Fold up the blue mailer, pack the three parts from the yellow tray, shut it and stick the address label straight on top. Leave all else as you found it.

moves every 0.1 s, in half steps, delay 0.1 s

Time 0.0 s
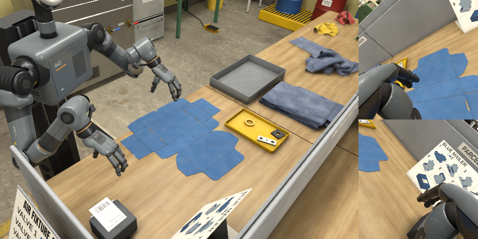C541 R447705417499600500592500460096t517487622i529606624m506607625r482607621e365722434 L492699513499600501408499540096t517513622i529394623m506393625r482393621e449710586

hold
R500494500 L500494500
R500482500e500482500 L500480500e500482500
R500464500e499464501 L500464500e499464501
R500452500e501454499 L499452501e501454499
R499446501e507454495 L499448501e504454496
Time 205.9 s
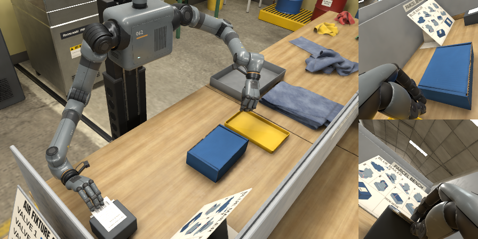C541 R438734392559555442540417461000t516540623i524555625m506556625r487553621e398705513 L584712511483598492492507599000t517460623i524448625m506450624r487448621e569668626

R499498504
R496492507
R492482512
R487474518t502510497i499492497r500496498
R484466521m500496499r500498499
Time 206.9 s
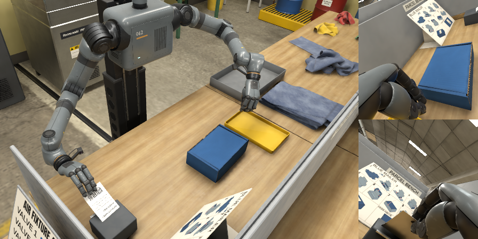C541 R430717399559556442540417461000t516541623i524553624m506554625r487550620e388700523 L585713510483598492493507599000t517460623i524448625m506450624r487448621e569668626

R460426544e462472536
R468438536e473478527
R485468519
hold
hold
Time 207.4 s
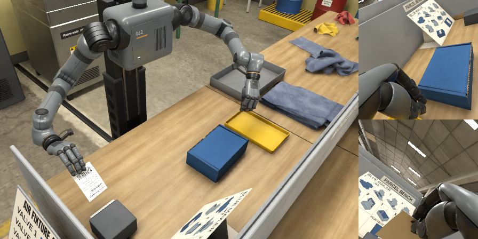C541 R423704406559556442540417461000t516541623i524553624m506554625r487550620e381694531 L584712511483598492493507599000t517460623i524448625m506450624r487448621e569668626

hold
R541494508515490508500 L501502499499504499500
R584488514528480517500 L500502494497506497500
R605488515535472524500e412406418 L501504490497506497500
R607490513539470525500 L502506489499506499500
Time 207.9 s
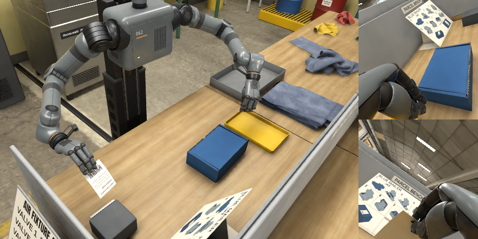C541 R437703408559570460553429454000t516541623i524553624m506554625r487550620e368682521 L584712509484598491496509600000t517460623i524448625m506450624r487448621e570668625

R610488513541470526500 L501504487499506499500
R612486513541470526500 L499504489497506497500
R612486513539472525500e515412362 L499504489497508497500
R611488517535474524500 L501504490497508497500
R609490520529478521500 L502504489497506497500
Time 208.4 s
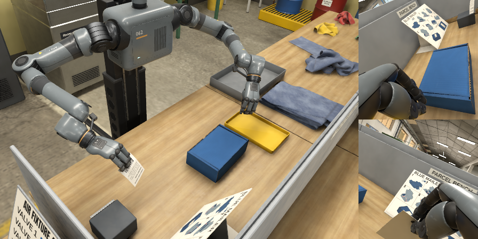C541 R470700414543590508581465453000t516541623i524553624m506554625r487550620e366655486 L584713505486598490503511599000t517460623i524448625m506450624r487448621e570670622

R605490525523482516500 L499502489497506497500
R598492532516488509500 L498502487497508497500
R597496539507494504500 L499502489497508497500
R597500548499502499500 L499502489497508497500
R596502555491506495500 L498504490496506499500
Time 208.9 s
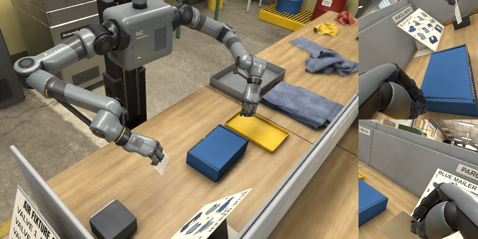C541 R493699422536591519586475456000t516541623i524553624m506554625r487550620e379647467 L583713502488599488510513599000t517460623i524448625m506450624r487448621e571671618

R591502561487508491500e522558493 L500504492497506500500
R585502561485508487500e523612513 L501502493499506499500
R581502557484510485500 L500502492499504499500
R585504561479514484500 L500502492497504497500
R594506566475518483500 L500502492497506497500
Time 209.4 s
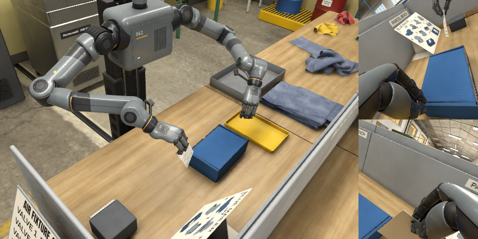C541 R515700436546589502579460452000t516541623i524553624m506554625r487550620e389676471 L583713498489598487515515598000t517460623i524448625m506450624r487448621e572672615

R601506573471520479500 L500504492497506497500
R606508580465522476500 L501504490497506497500
R600510577465524476500 L501502490497506497500
R591510572466524478500 L500502492499508499500
R580512564469520480500 L500504492497506500500
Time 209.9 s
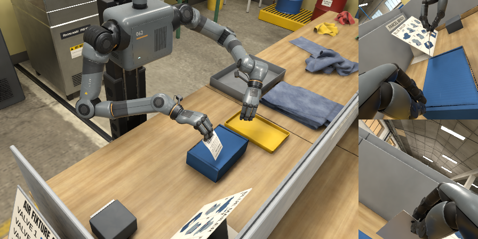C541 R541701453559574468558433454000t516541623i524553624m506554625r487550620e419709505 L582714495490598486521516596000t517460623i524448625m506450624r487448621e572673612

R563514552477516484500e573516639 L500504492496504499500
R549514539481512488500e553498605 L501502493499504499500
R543516533483510490500e537494566 L501502493499504499500
R540522531485510489500e516498515 L500502492497506497500
R537526531488508492500m500495498e497504465 L498504490497506497500
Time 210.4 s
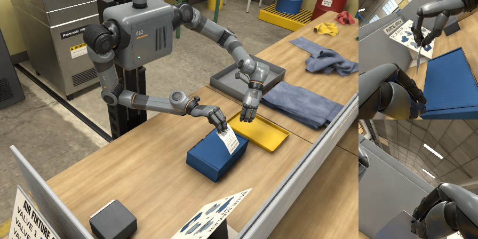C541 R555704464561560448545420460000t516541623i524553624m506554625r487550620e434711529 L582714493491598483526518595000t517460623i524448625m506450624r487448621e572674610

R518528522491504495500e479506443 L499504489499506499500
R498532517e465504444 L501504490499506499500
R480544522e449500443 L500502492497506497500
R470554530e443496443 L498502493497506497500
R470554530e450494451 L498502493499504499500
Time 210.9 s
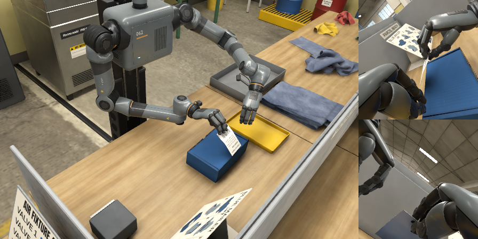C541 R553714470562556445542417463000t516541623i524553624m506554625r487550620e426711514 L581714490492598482532520593000t517460623i524448625m506450624r487448621e573674607

R476546524e460496469 L501502493499504499500
R484540518e471496484 L503504494499504499500
R487538515e477496493 L503504494499504499500
R488532513 L501502496499504499500
R489524512 L501502496499504499500
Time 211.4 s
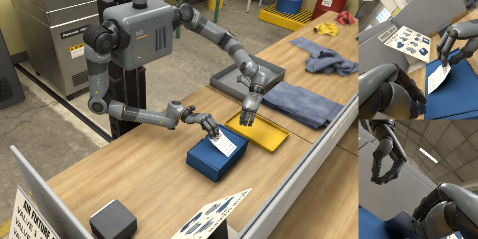C541 R547724475562556445542417463000t516541623i524553624m506554625r487550620e420710511 L581714487492598481536520591000t517460623i524448625m506450624r487448621e573675604

R496514507 L500502497
R500506503
hold
hold
R500502503500502500500 L482514481
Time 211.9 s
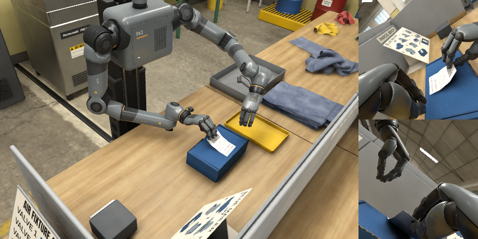C541 R547725476562556445542417463000t516541623i524553624m506554625r487550620e420710511 L581714487492598481536520591000t517460623i524448625m506450624r487448621e573675604

R499502501500504500500 L464524459
R497502500500504500500 L459528452
R499502499500504500500 L466524461
L479516478
R500502503 L494506495
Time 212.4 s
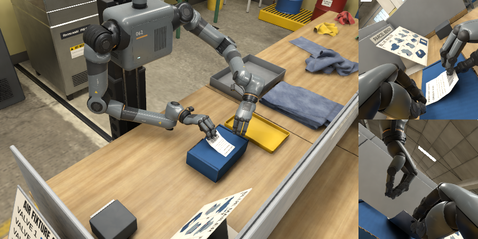C541 R546725475560556443541417461000t516541623i524553624m506554625r487550620e420711512 L572720477492598481537520591000t517460623i524448625m506450624r487448621e571679596

hold
hold
hold
hold
hold
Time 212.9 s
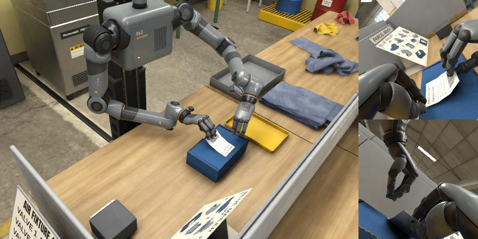C541 R546725475560556443541417462000t516541623i524553624m506554625r487550620e420711512 L572720477493598481536520591000t517460623i524448625m506450624r487448621e571679596

R503504500
hold
hold
hold
L481510480
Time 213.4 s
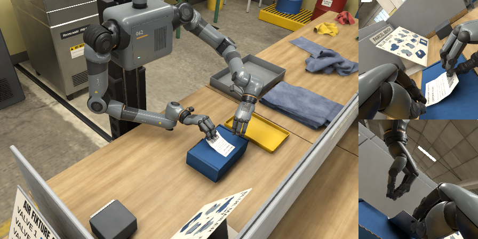C541 R546726475560556443541417462000t516541623i524553624m506554625r487550620e420711512 L572720477493598481536520591000t517460623i524448625m506450624r487448621e571679596

L463518458
Rt503508497m500495497 L456522450
R500502500 L462524455
L472530469
L482534484
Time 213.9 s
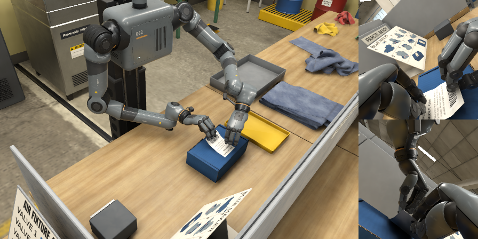C541 R546726475560556443541417461000t517540623i524553624m506553624r487550620e420711512 L562726466492598481537520591000t517460623i524448625m506450624r487448621e568683585

L493532493
L499526499
L501518501
L503516503
L503516503t501490497i499507498m500502499
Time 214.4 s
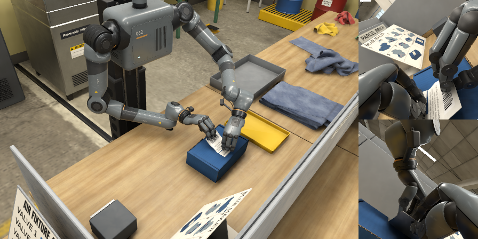C541 R546726475560556443541417462000t517540623i524553624m506553624r487550620e420710512 L561730465493598481537521591000t517459623i524448625m506450624r487448621e566684584

Lt502482493i499512495m500505498
Lt503480491i499514494m500506497
Li499512494
Rt501507498i500496499m500497499 Lt503483492
Rt500502499i500499499m500499499 Lt502487494i499510496m500504498
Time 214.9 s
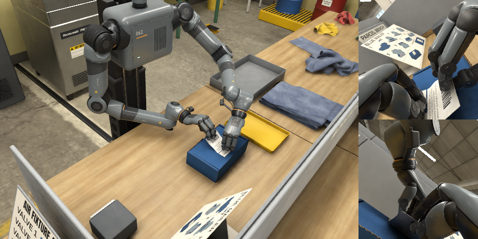C541 R546725476560556443541417462000t517540623i524553624m506553624r487550620e420710512 L561731465493598481536521591000t516456622i524448625m506450624r487448621e566684584

Rt500499500i500501500m500501500 Lt502489494i499509496m500503498
Rt500499500i500501500m500501500r500502500 Lt501489494i499509496
Rt500498500i500502500m500502500r500503500 Lt502485492i499511495m500504498
R503502500t500497500i500503500m500503500r500504500
Rt500494500i501506500m500506500r499508500 Li499509496
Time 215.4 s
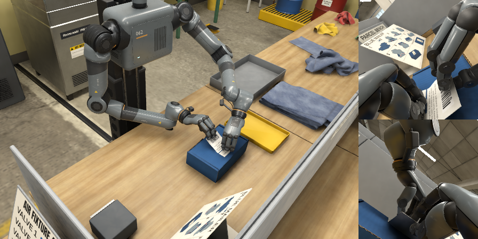C541 R546725476560556443541417462001t517537623i524555624m506556624r487553620e420711512 L561731465493598481537521591000t516456621i524449624m506450624r487448621e566684584

Rt500487500i501512501m500512501r499514501 Li499510495
Rt500486500i501511501
Rt500488499r499508501 Lt503484493i499511495m500504498
Rt500492499 Lt503484494
hold
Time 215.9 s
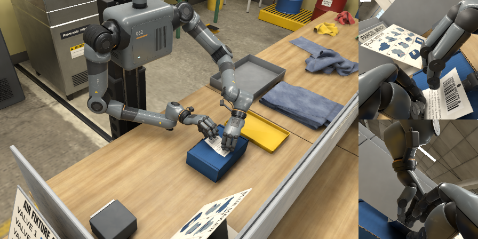C541 R546726475560556443541417462030t517521623i525567625m506567625r486567621e420711512 L561731465493598481537521591000t516456621i524448624m506450623r487448621e566684584

Rt500498500r500501500 Li499512495m500505498
R499500504t500500501 Lt503483493m500505498
Rt500502501 L501512501
R500500503t500503501 Li499513495
Rt500504500 Lt503483493
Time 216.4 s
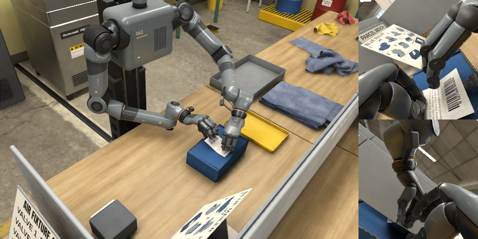C541 R546725476560556443541417462029t517522624i525568625m506567625r486568621e420711512 L561731465493598481536521591000t516455621i524448625m506450624r487448621e566684584

hold
R501500501t501503500
R495498506
R487496515t501502500
R476496524
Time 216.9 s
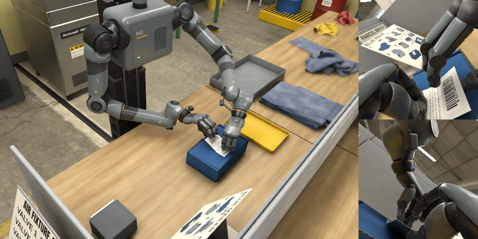C541 R545724477560556443541417462026t518525624i525568625m506567625r486568621e419710513 L561731464493598481537521591000t516455621i524448625m506450624r487448621e566684584

R469494528 Li499514494
R469498528t499500500
R473500527
R485502516
hold
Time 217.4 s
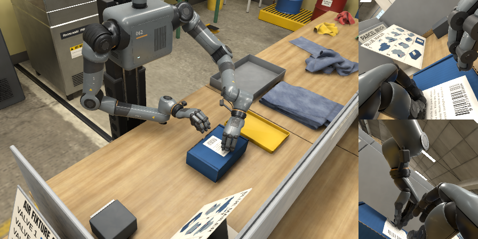C541 R537723484560556443541417462026t517525624i525568625m506567625r486568621e411709516 L561731464493598480537521591000t516455621i524448625m506450624r487448621e566684584

hold
hold
hold
hold
R506504500
hold
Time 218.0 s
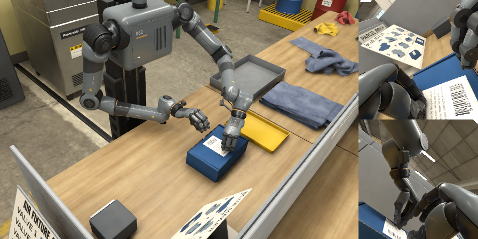C541 R537723483560556443541417462026t517525624i525568625m506567625r486568621e411709516 L561731464493598480537521591000t516455621i524448625m506450624r487448621e566684584

hold
hold
R491496481504496501500t500496500i500505500m500505500r500504500 L503514503
R480488460507492504500t500490500i501510500m500511500r499510500
R474482452509488505500t500485500i501515500m500514500r499511500 L501514501
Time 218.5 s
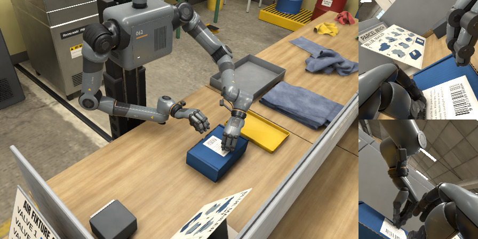C541 R535722479561558446543419461035t517521624i526572625m506573625r485573621e408708514 L561731464493598480536521591000t516455621i524448625m506450624r487448621e566685584

R474482452510488504500t500487500i501512500m500513500r499512500 L501510501
R475484453510488504500r499508500 L497496506
R477484454509490505500e460482485 L491482513
R475482462509492505500e465484488 L468480533
R476484467507494504500 L445492555
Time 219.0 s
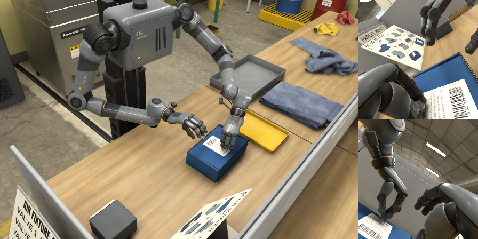C541 R528717467563565458551425458060t517509624i527584625m506585625r484585621e398705509 L557728467493598481537520591000t516455622i524448625m506450624r487448621e566685588

R477484469506494503500 L439502561
R477484466506494505500 L447506552
R478484464505494507500 L466520531
R480484463505496507500 L485530513
R481486467506496505500 L496526504t503490496i499509496m500504498
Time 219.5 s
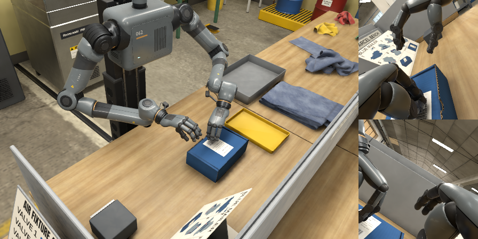C541 R520712457562571466557430457060t517508624i527584625m506585625r484585621e391698499 L545731478493598481536521591000t516455622i524448625m506450624r487448621e563689599

R483488471506496505500 L502518504t501498499i500504498m500501499
R488490478503498506500 L502516504t501502500i500502499m500499500
R489492482503498506500 L503514503t501499500i500504499m500501500
R495496490 L513514495501500501500t502491496i499510496m500504498
L519512488t503484493i499514494m500506497
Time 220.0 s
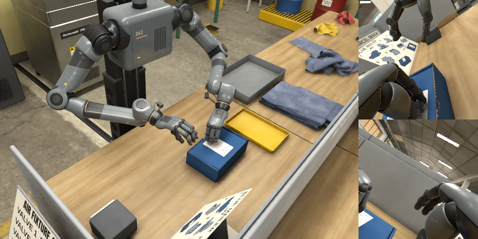C541 R517709452560574470560433456060t517508624i527584625m506585625r484585621e387691490 L546731477493598480536521591000t517455621i524447625m506449624r487448621e563689598

L518512489m500506497
L513512495
Lt503484494i499514494
hold
L508512500
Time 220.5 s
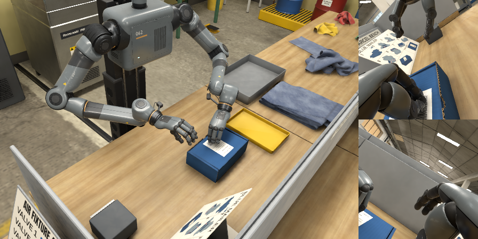C541 R517709452560574470560433456060t517508624i527584625m506585625r484585621e387691490 L547731476492598480536521591000t516454621i524447625m506450624r487448621e563688597

L517512491
L526512480t503485493
L533512476
L533512476
L531512477
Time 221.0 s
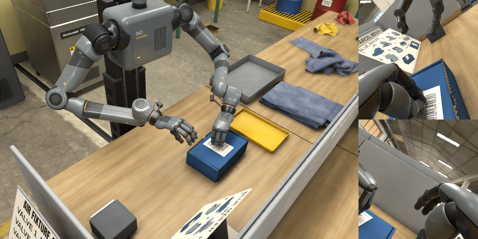C541 R517710452560574470560433456060t517508624i527584625m506585625r484585621e387691490 L552731471492598480537521591000t517454621i524447625m506450624r487448621e565687592

L529512480
L525508485
L521500489
L515480495
L510460498
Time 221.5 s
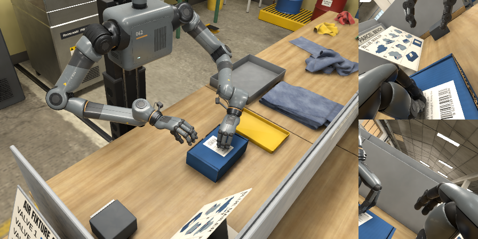C541 R517710452560574470560433456060t517508624i527584625m506585625r484585621e387691490 L557728468492598481536521591000t516454621i524447625m506449624r487448621e566685588

L504468501m500506497
L501488501
hold
hold
hold
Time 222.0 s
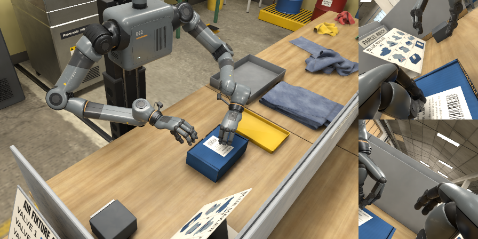C541 R517710452560574470560433456060t517508624i527584625m506585625r484585621e387691490 L558725467492598481536521591000t516454621i524447625m506449624r487448621e567684588

Lt503488495i499513495m500505498
R498500496501504501500 L512494522501494501500t502493496i499508497m500501499r500497500
R492500485503512503500 L532482556503484503500t500511501i501491501m500486502r499488501
R488498478502518504500 L549474583507478504500t499529502i503472502m500473503r498477501
R488496478503520506500 L553470594509476505500t499535502i503466501m500472501r498475500
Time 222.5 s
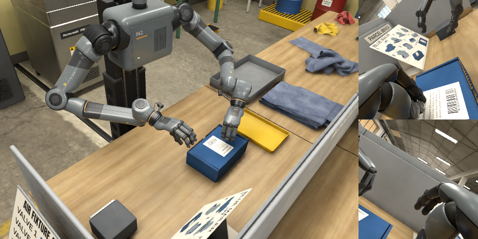C541 R515710448557576467558435450060t517508624i527584625m506585625r484585621e387691490 L563721478493598483527518595012t516465623i525437626m506436626r486436622e569682598

R486498477503520506500e495490493 L554468595509474505500t500528501i502481499m500484499
R485500472503520506500 L554470592509474505500i501491498m500489498r499490499
R485498472504520504500 L553470591509476505500r499493499
R486498477504520504500 L551472590509476505500i500498499
R489498479503518506500 L546474583507478504500r500498500
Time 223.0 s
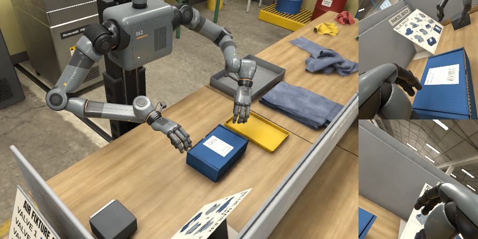C541 R510709441547579461550440438060t517508624i527584625m506585625r484585621e388691488 L577712502492599488503512599061t516493623i527415625m506415625r484415621e569673621

R491498483502514504500 L540480569506482503500t501499500
R494500489502510504500 L528488547506488503500
R497502494 L514496521
R501502499
hold
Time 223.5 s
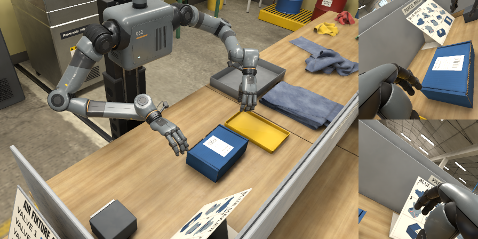C541 R508708438542581459547442433060t517508624i527584625m506585625r484585621e390691488 L583709512492599491493509599061t517492623i527415625m506415625r484415621e567668629

hold
hold
hold
R503500503 L502502504
hold
R500500503
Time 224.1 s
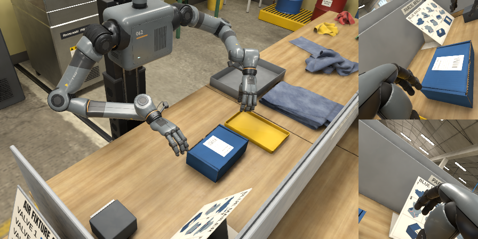C541 R508708438542581458547442433060t517508624i527584625m506585625r484585621e390691488 L583709512492599491493509599061t517492623i527415625m506415625r484415621e567668630

R500500503
hold
hold
hold
hold
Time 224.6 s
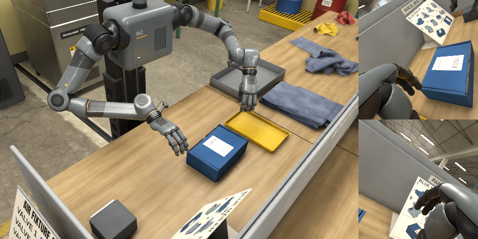C541 R508708438542581458547442433060t517508624i527584625m506585625r484585621e389691488 L583709513492599491493509599061t517492623i527415625m506415625r484415621e567668630

hold
hold
hold
hold
hold
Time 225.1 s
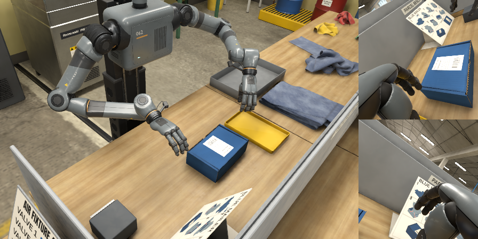C541 R508708438542581458547442433060t517508624i527584625m506585625r484585621e389691488 L583709513492599491493509599061t517492623i527415625m506415625r484415621e567668630

done
